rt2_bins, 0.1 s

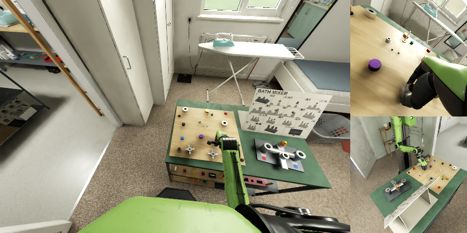R 474 -230 26, 0 0 -100, 97 -23 0, 13, tips 15 27 124, 15 67 125, 6 43 69, -10 40 61. Base. Camera 124 6 734, 60 5 -80, 9 -100 0

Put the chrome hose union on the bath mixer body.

0 128 126 138 128 128 124 254 128 128 128 128 128 128 128 128 128 128 128 128 128 128 128
